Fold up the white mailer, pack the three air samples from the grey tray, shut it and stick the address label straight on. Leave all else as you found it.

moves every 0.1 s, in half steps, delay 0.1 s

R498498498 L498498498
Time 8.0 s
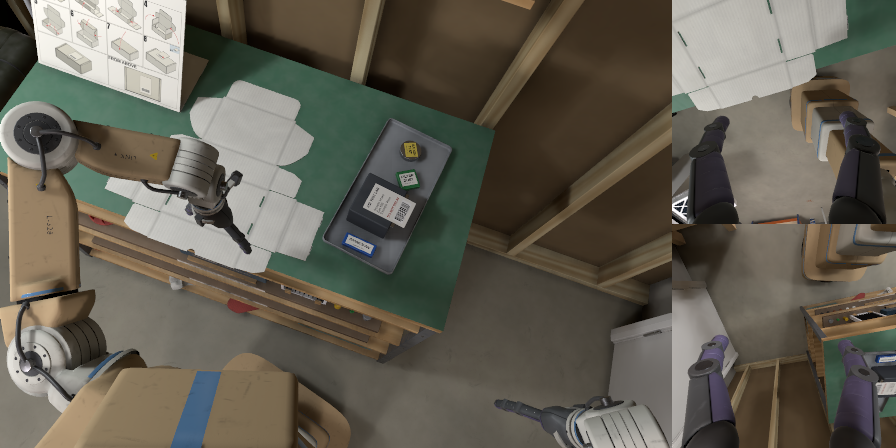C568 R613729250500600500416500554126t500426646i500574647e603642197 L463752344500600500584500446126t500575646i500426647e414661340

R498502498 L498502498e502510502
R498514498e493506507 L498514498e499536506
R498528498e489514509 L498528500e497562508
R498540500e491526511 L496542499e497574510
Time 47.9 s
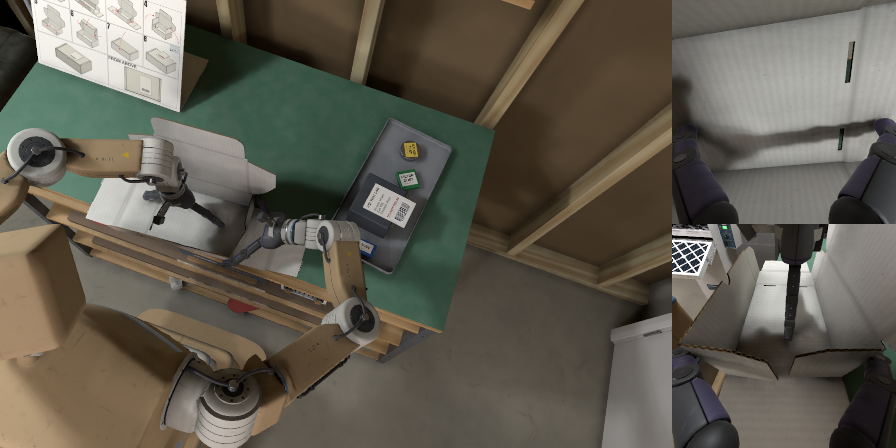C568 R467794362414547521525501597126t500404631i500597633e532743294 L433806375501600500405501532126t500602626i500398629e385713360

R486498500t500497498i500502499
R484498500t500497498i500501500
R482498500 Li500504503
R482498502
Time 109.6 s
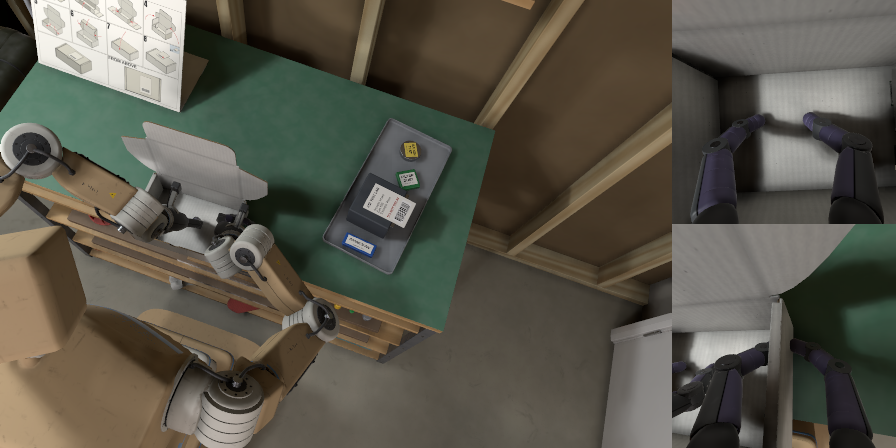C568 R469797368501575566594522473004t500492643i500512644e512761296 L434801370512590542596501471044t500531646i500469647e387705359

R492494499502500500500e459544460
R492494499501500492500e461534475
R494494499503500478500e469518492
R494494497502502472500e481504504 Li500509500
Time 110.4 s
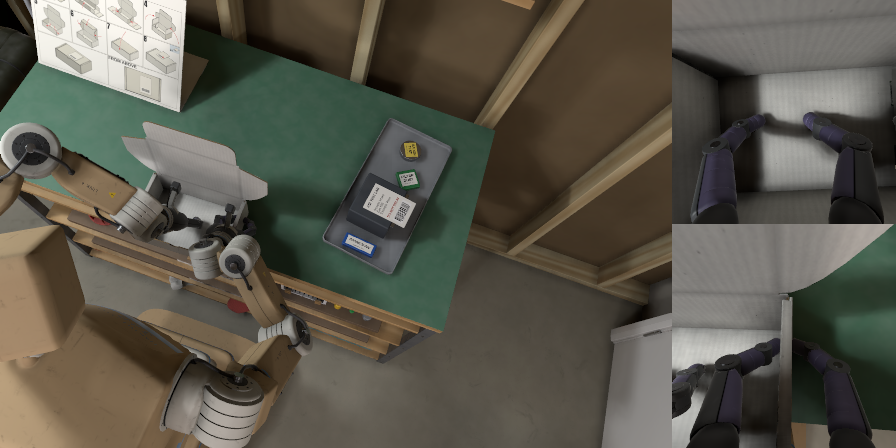C568 R469797368519571568596501472003t500492643i500512645e502768292 L433801370513590542596500470044t500531646i500470646e387705359

R497500496525500493500t500517492i500466477
R498502498517500494500
R500504498
R500508498504500499500 Li500509500
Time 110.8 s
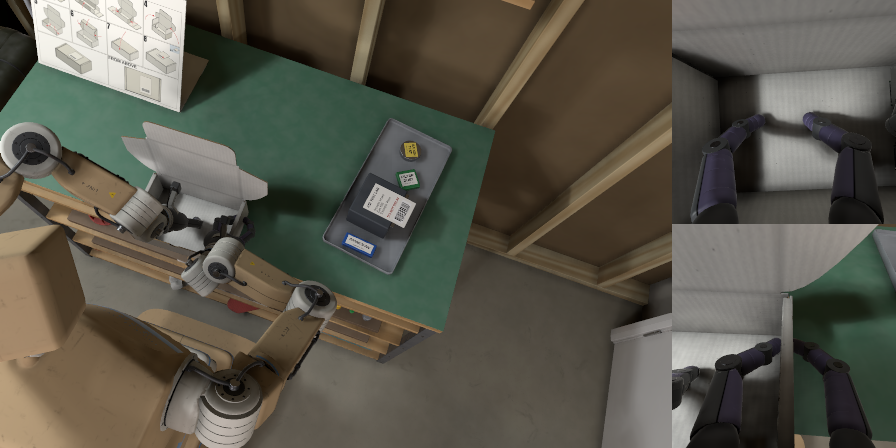C568 R469796368523558578596500472003t500492643i500511645e512753304 L434801370513590542596500470044t500531646i500470647e387705359

R500510500
R502510500t500520489i500468481
R500510500
hold
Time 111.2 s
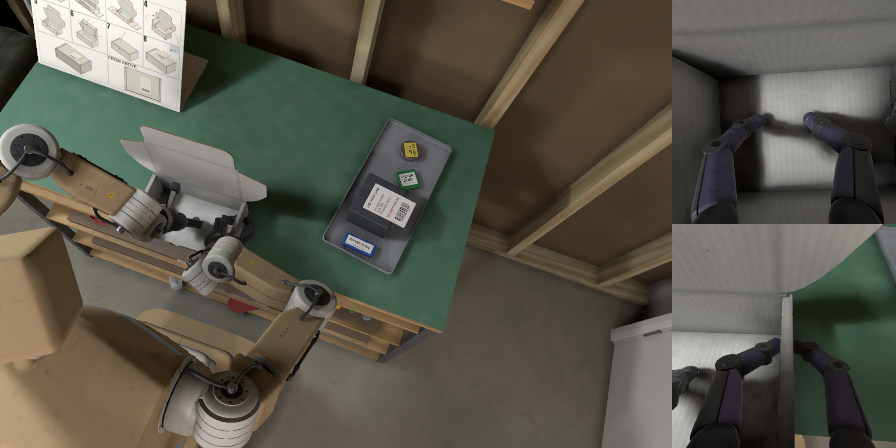C568 R470797368522559578596500472003t500491643i500511644e512752304 L433801370513590542596500470044t500531646i500470647e387705359

hold
R500512500
R500514500 Lt500493499
R500516500
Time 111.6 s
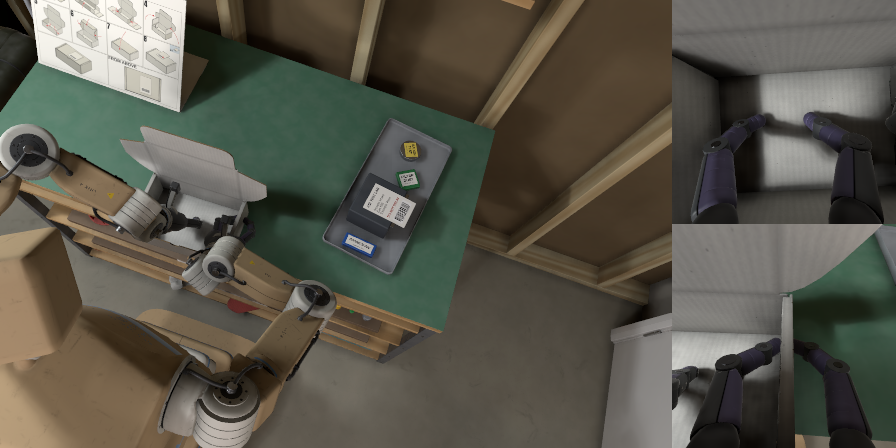C568 R469797368522559578596500472003t500492643i500511644e512752304 L433801370513590542595500470044t500531646i500470647e387705359

R500516502
R504498502504502502500 L504500502500500500500i500506500
Lt500494499
R551462527549540529500t500504498i500457478e601412547 Lt500501500i500499500
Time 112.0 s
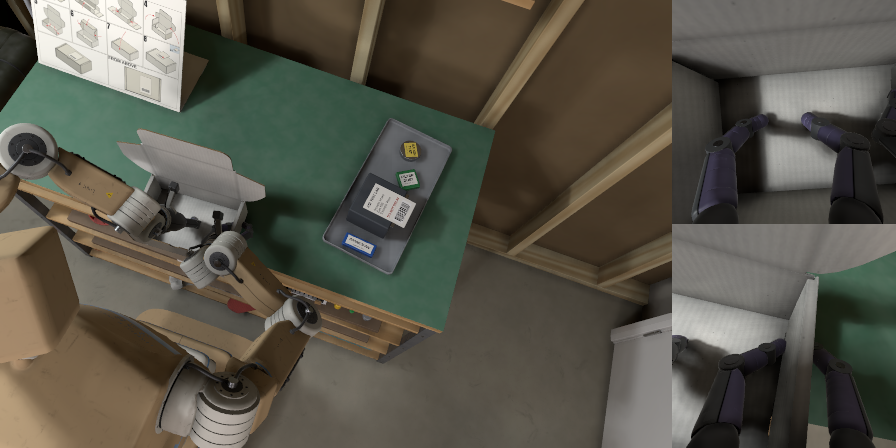C568 R464803364519573566598481494001t500504636i500522646e499764297 L433800370513590542595500470034t500526646i500475647e387705359

Re624398558 Lt500505500i500494500
Ri500459482 Lt500505501i500492501
R504500499500500500500 L504500499t500504501i500491501
R502500500 L502502500i500491501
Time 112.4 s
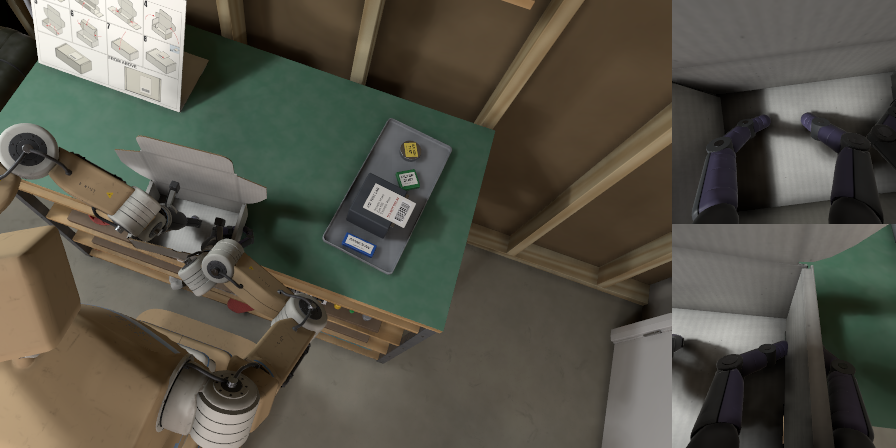C568 R468803364523566571597490478000t500500637i500516644e508760299 L433800371514590542595500470035t500528645i500476645e387705359

L504500501500500500500t500501500i500496501
R506500503513500508500
Rt500512495i500463478
hold
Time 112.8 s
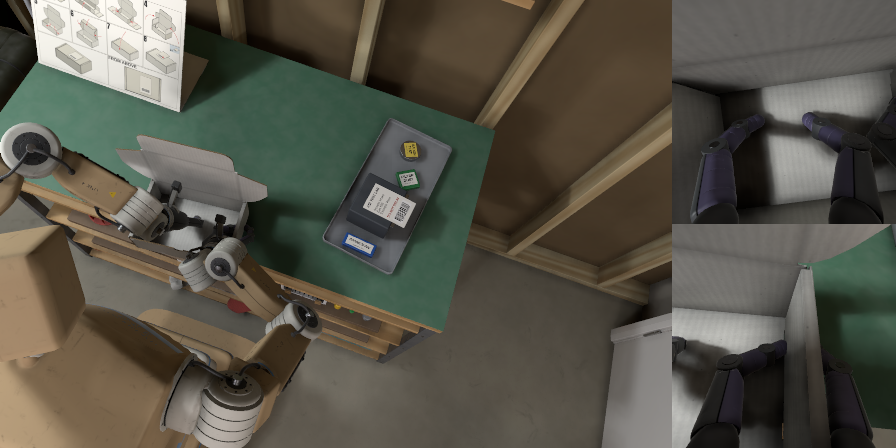C568 R469802365524568569597488478001t500498638i500516646e505763296 L434801371513590542595500470044t500530646i500469646e387705359

Rt500506498i500479491
R499500494t500501500i500499500 L500504498
R499494496t500498500i500502500 L500506498
R502486498t500496501i500503500 L500510498
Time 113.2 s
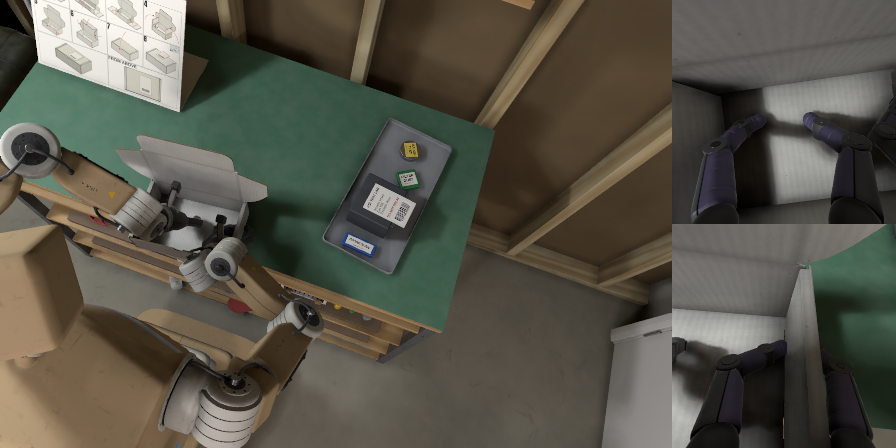C568 R468802365523568569597489478003t500497639i500517647e506763296 L434801371513590542595500470044t500531646i500470646e387705359

R510476501506500503500t500488503i500508499 L498512498
R516468504505500505500t500482506i500508500e522500487 L498514498
R519470509505500511500t500479506i500505500e530496486
R524476513504502519500t500489503e536490489
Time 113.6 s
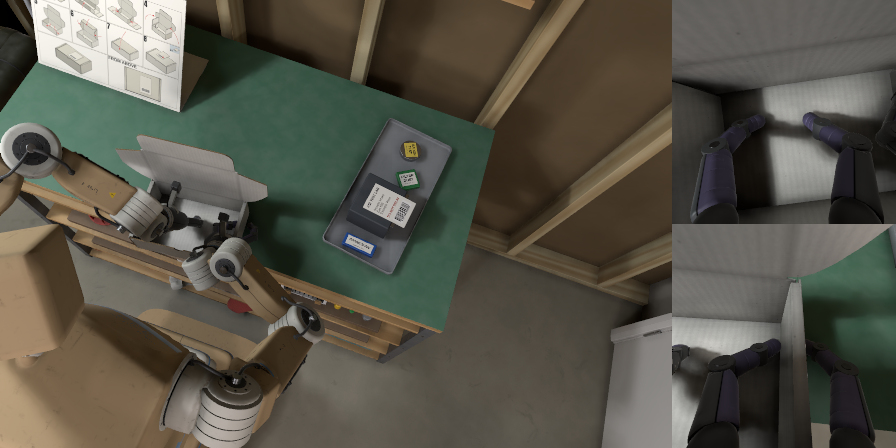C568 R470799366522567570597491477022t500485642i500524646e507764294 L434801371513589543595500470044t500530646i500470646e387705359

R521482511502502518500t500497501e531488494
R509488505e518490498
Re508494501
Lt500502501i500500502
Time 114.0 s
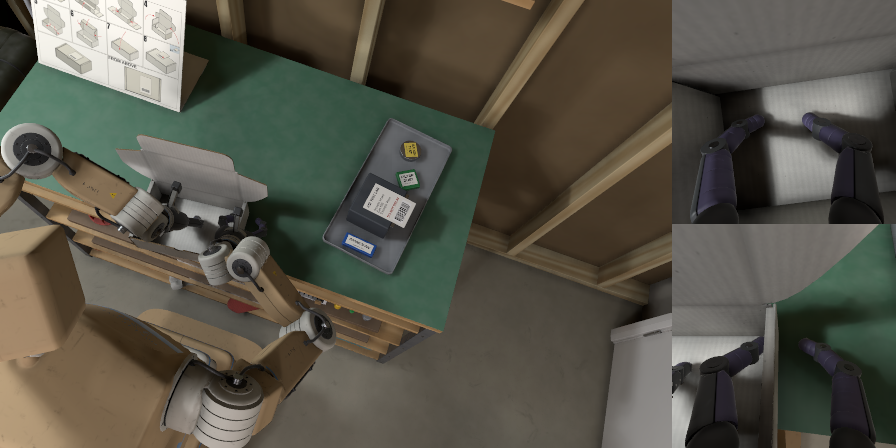C568 R474795368516568571597502476034t500474645i500525646e512763292 L434801371513589543595500470044t500530645i500469646e387705359

hold
hold
R486494498498498500500 Li500500502
R472488496494494499500
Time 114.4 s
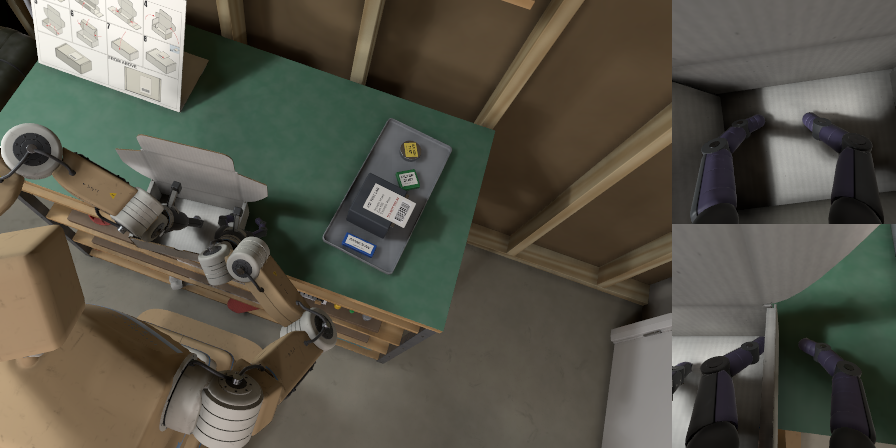C568 R474795368516568571597502477034t500475646i500525646e512763292 L434801371513589543595500470044t500530646i500469646e387705359

R472476494492494499500 Lt500502502
R485472492492498499500e363558464
R497484490494502499500e406530480
Lt500503501
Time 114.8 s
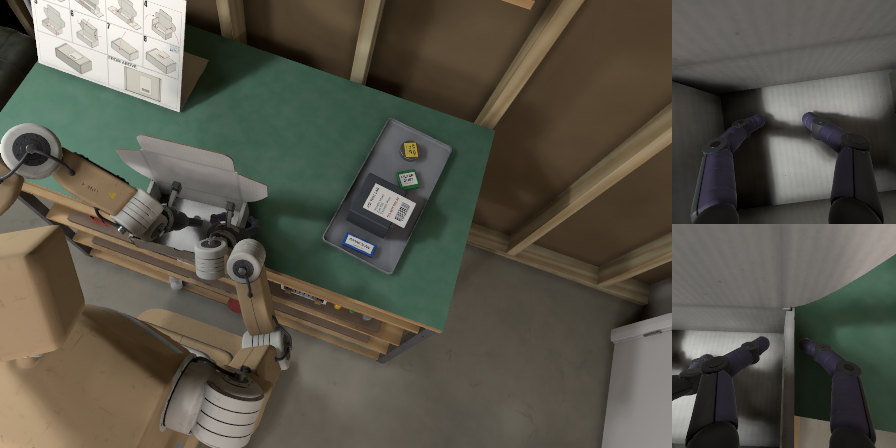C568 R469792367513573567598501480034t500475646i500525646e491774286 L434801371513589543595500470044t500530646i500469647e387705359

Li500500501
hold
hold
hold
R500496498503492506500
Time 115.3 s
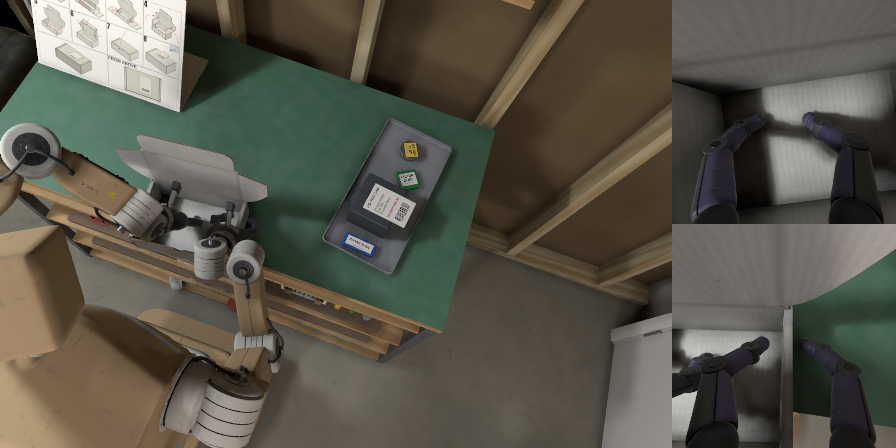C568 R470791366514573567598501479034t500475646i500525646e486775285 L434801371513589543595500470044t500530646i500470647e387705359

R502496498508484515500 Lt500503500
R504496499510480517500e606480490
R504496499508482517500e636460493
R502498498504488513500e600462495
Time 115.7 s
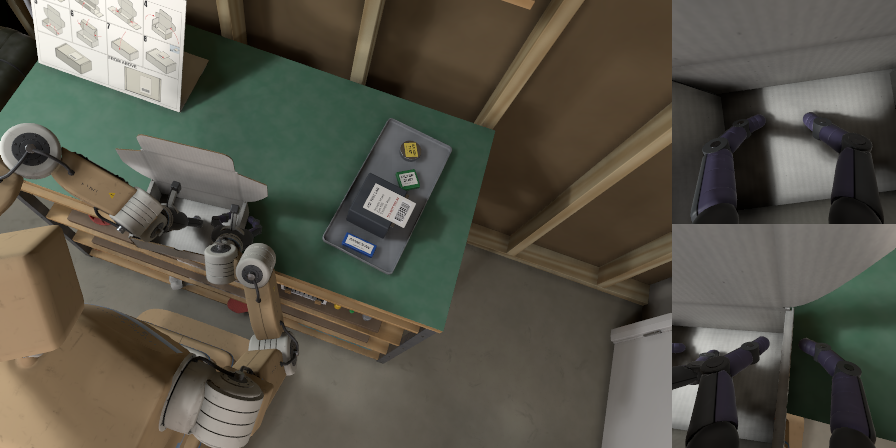C568 R470791366502571571599509488034t500475646i500525646e498774283 L434801371513589543595500470044t500531646i500470646e387705359

hold
Lt500503501
hold
Re508494503
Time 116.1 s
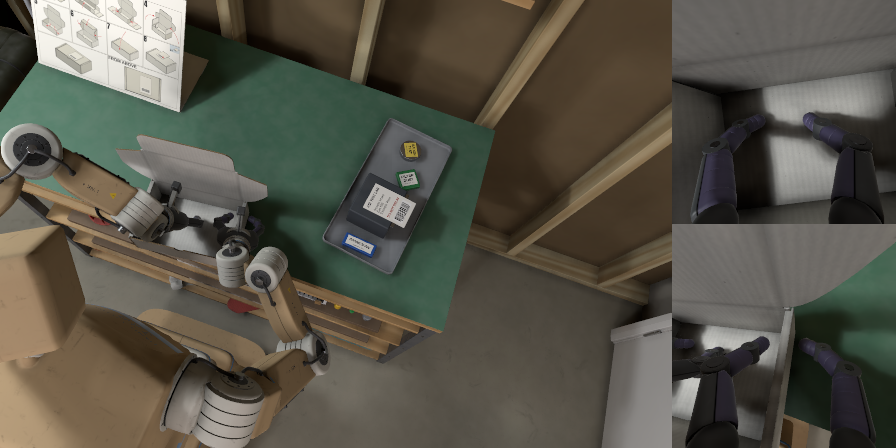C568 R470791366495569572599514493034t500475646i500525646e510769283 L434801371513589543595500470044t500530646i500470646e387705359

R498496498e530474518
Re550452533 Lt500503502
Re557438540 Li500500502
Re551434541
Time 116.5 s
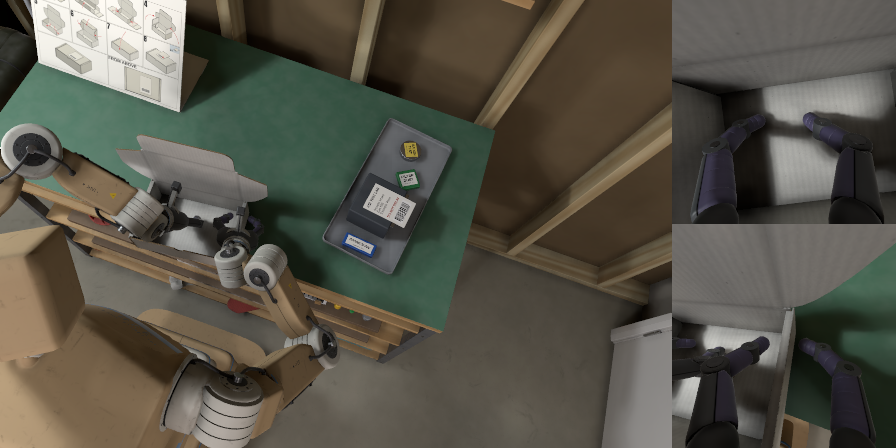C568 R470790366495569572599514493034t500475646i500525646e516764286 L434801371513589543595500470044t500530646i500470646e387705359

R498500500e543430540
Re537426541
Re529424540 Lt500504501
Re521422541
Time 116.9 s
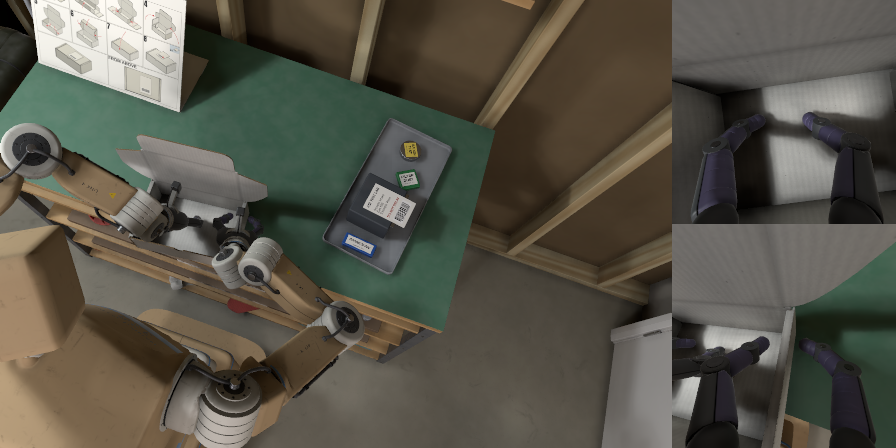C568 R470791366495569573599514493034t500475646i500525646e526750295 L434801371513589543595500470044t500530646i500470647e387705359

Re513422540
Re507420541 Li500500501
Re499420540
R500500498e491418537
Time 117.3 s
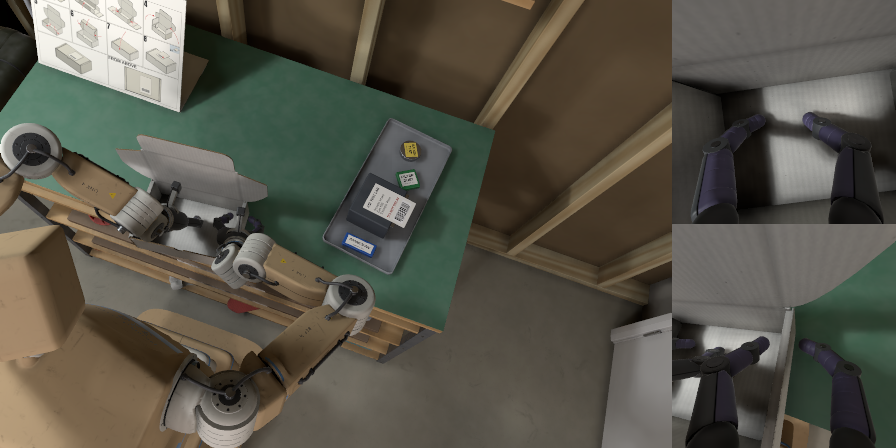C568 R470791366495568573599515493034t500475646i500525646e529733304 L434801371513589543595500470044t500530646i500470647e387705359

Re481414538
Re471418537
Re461420535
Re451418536
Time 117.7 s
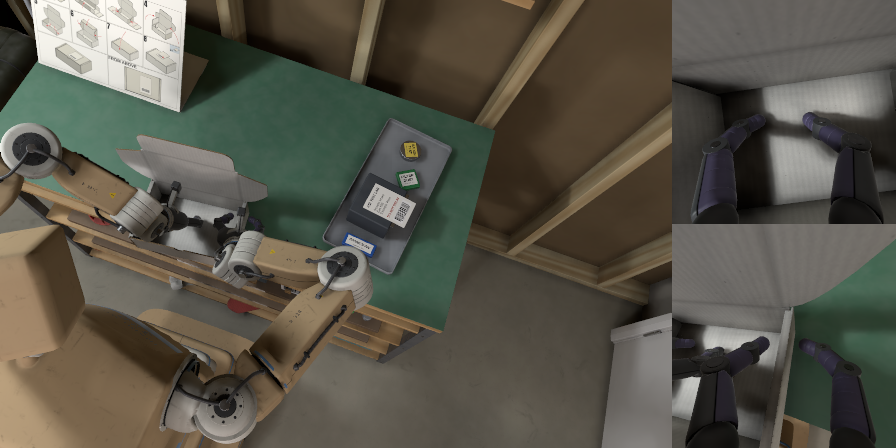C568 R470791366494568573599515494034t500475646i500525646e526715312 L434801371513589543595500470044t500530646i500470647e387705359

Re441420535
Re431426531 Lt500504500
Re445448521
R500498500
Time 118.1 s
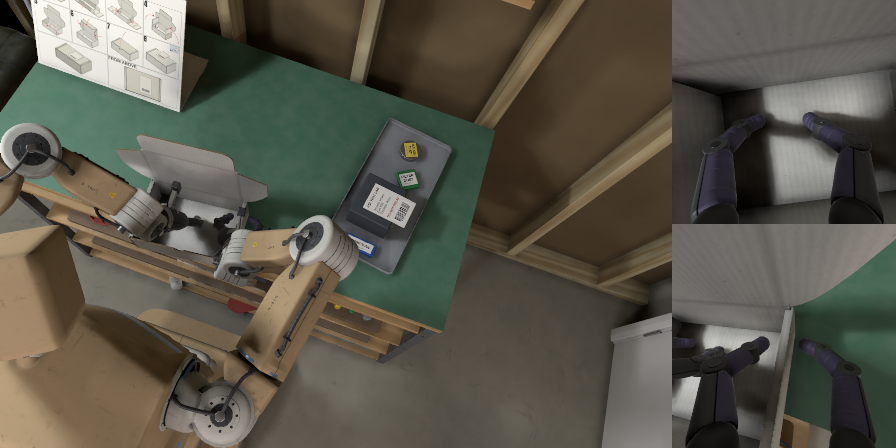C568 R470791366494569573599515494034t500475646i500525646e513698319 L434801371513589543595500470044t500530646i500470647e387705359

R500498498 Lt500504501
hold
hold
R491472491481506493500t500504500i500495500
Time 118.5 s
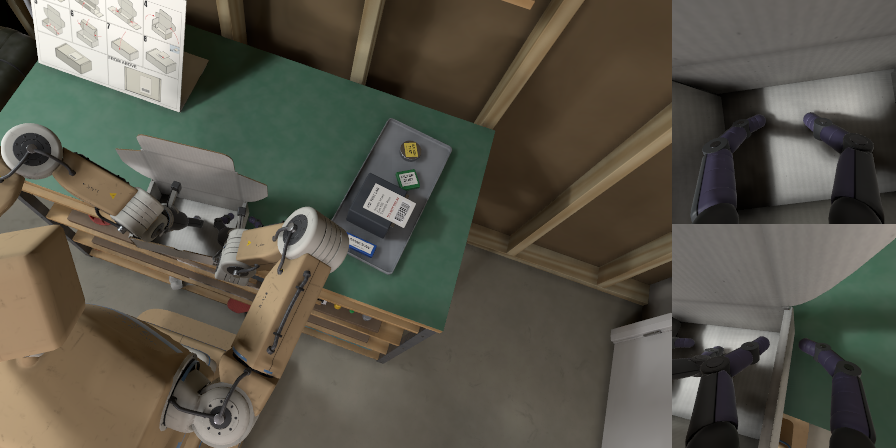C568 R470791366494569572599515494034t500475646i500525646e510695320 L434801371513589543595501470044t500531645i500470646e387705359

R490446485461514489500e455438502 Lt500503502i500499502
R494436481453524488500t500501500i500499500
R494442481454534494500t500506498i500490497
R494462487460554513500t500499500i500499500
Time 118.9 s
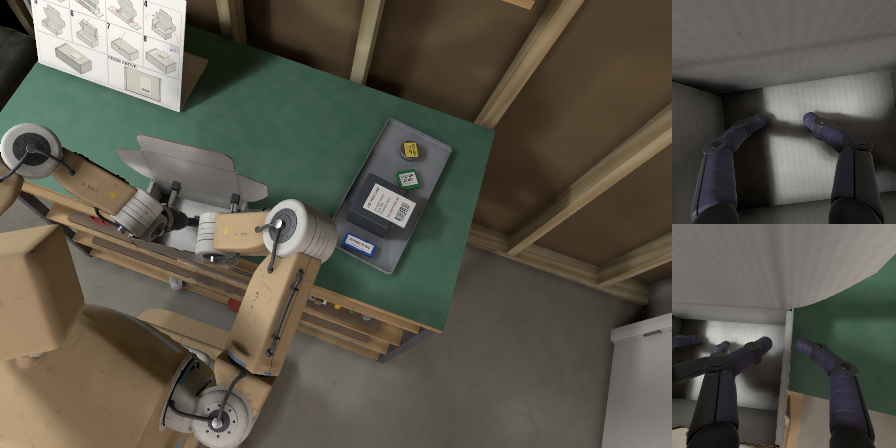C568 R469783363504583555598507482027t500478646i500522647e504685319 L434801371513589543595500470044t500531646i500470647e387705359

R497482496466574532500t500506498i500490497
R500494498471584539500t500498501i500502501
R500496498473586539500t500504499i500494498
R500496498475586539500t500498502i500505502 Li500499501
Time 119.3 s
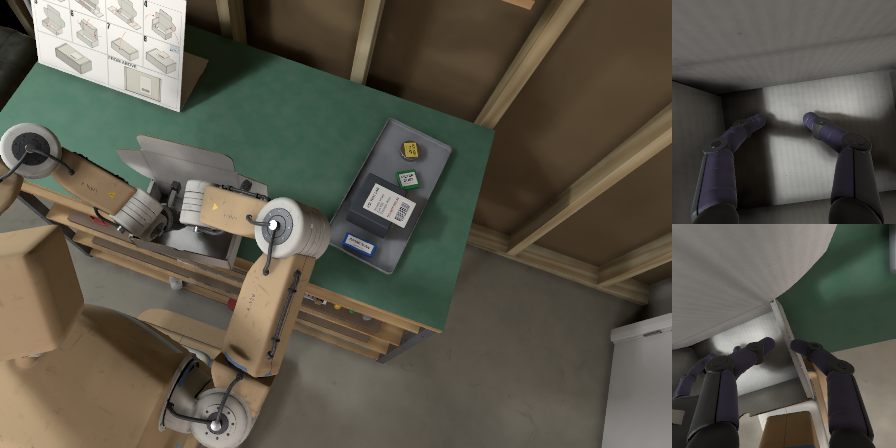C568 R469778361508595531581512442017t500482644i500515645e503682319 L434801371513589543595500470044t500531646i500470647e387705359

R500496498474586541500
R501498496475584539500 Li500498501
R501500496475580537500t500499500
R500510498480566532500
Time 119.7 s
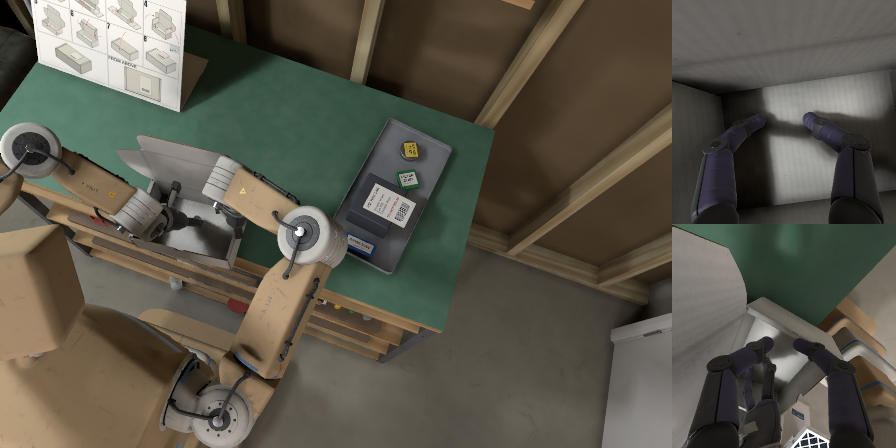C568 R468778360492599512525513404022t500480646i500518646e511689318 L434801371514589543595500470044t500530646i500470647e387705359

R500518498485546522500
R500518498493524511500 Lt500504500
R498516498
R498512498
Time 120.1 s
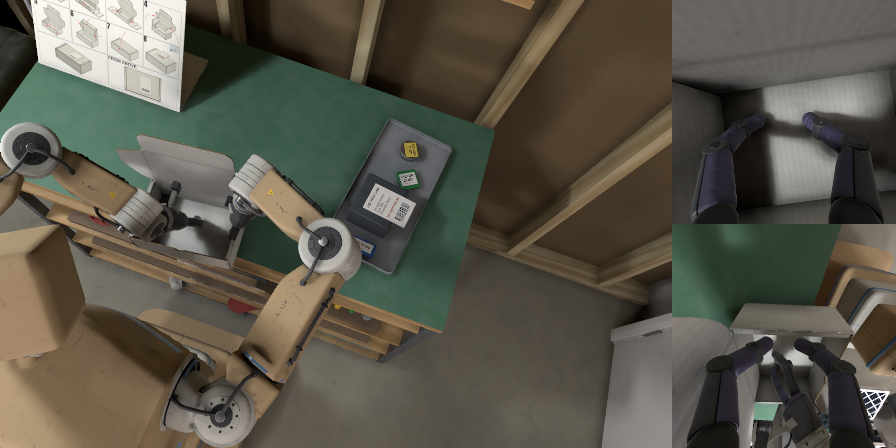C568 R468781360475597505479500402024t500479646i500520647e518696316 L434801371514589543595500470044t500530646i500470646e387705359

R498512498 Lt500504501i500499502
L498514498
hold
hold
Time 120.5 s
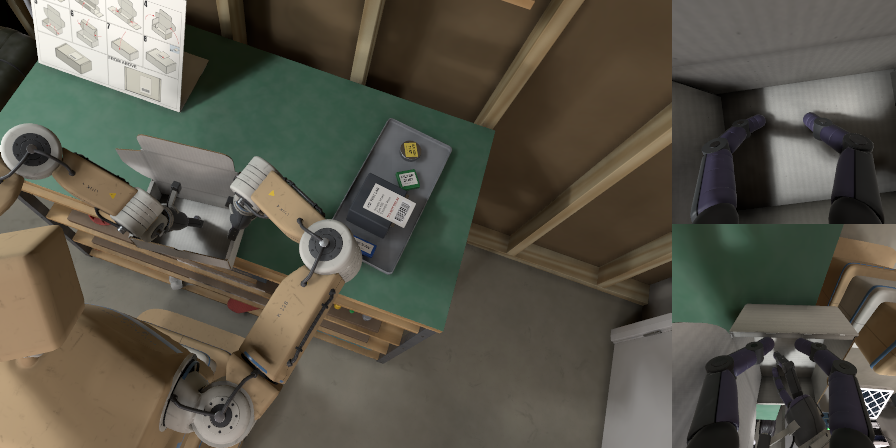C568 R468782360474596506479500402023t500481645i500520646e518697316 L434801371513589543595500470044t500531645i500470646e387705359

R501514494t500498502
R501516494 Lt500503502i500498502
R499520494t500497502
R499522494t500496503
Li500498502
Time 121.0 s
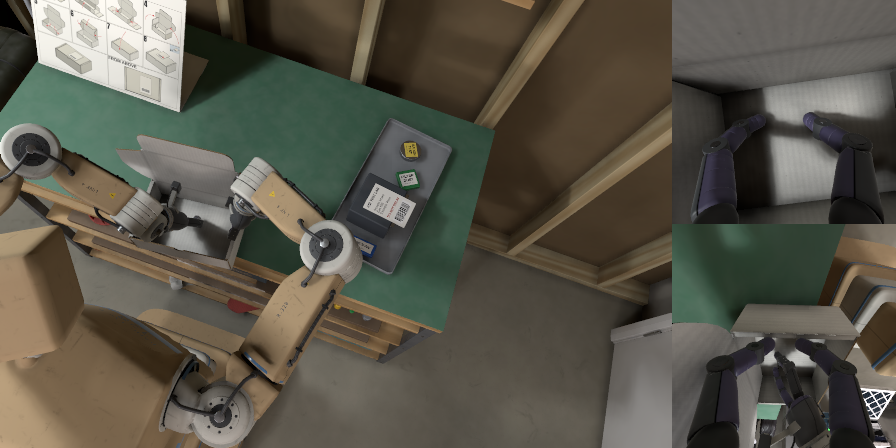C568 R468782360474596507478501402023t500482645i500521647e519697316 L434801371513589543595500470044t500531646i500470646e387705359

Rt500495503
Ri500498500
Rt500494503
Rt500493504
hold
R499518494t500486503i500504500e493504505 L498510498t500503501
R497494492496492498500t500479503i500509500e492488503 L495482493498496500500
